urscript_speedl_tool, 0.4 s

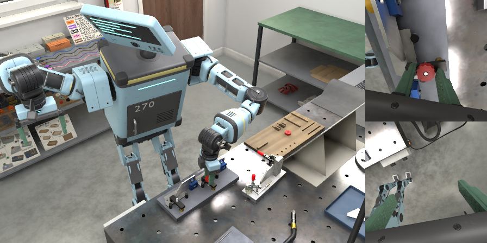R -451 700 884, 0 100 0, -88 0 -48, 110. L 89 1061 1041, 0 100 0, 30 0 -95, 35. Base. Camera 1125, -1 59 80, 100 2 0

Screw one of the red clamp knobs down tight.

speedl(in_tool([0.000, 0.000, 0.000, 0.00, 0.00, 0.00]), a=5) # right
rq_move(0) # right
speedl(in_tool([0.000, 0.000, 0.000, 0.00, 0.00, -0.01]), a=5) # left
rq_move(254) # left
set_base([0.000, 0.000, 0.000])
